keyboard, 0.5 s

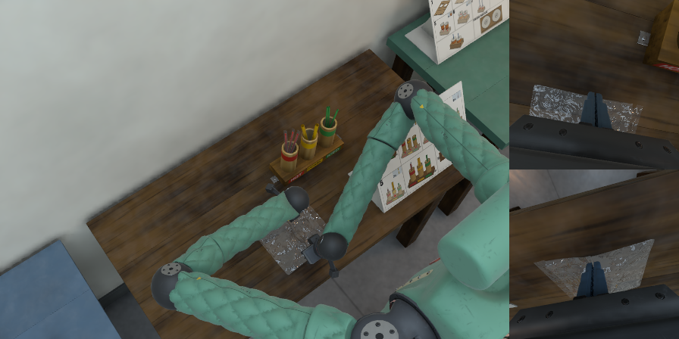R 183 1845 719, -22 93 31, -80 1 -60, 2. L 90 1845 848, -15 96 22, 80 -1 60, 2. Base. Camera 1876, 0 87 48, 100 0 0

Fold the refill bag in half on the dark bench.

R> d17 r67 w12 i11 l14 L> d18 r67 w12 i11 l15 z2
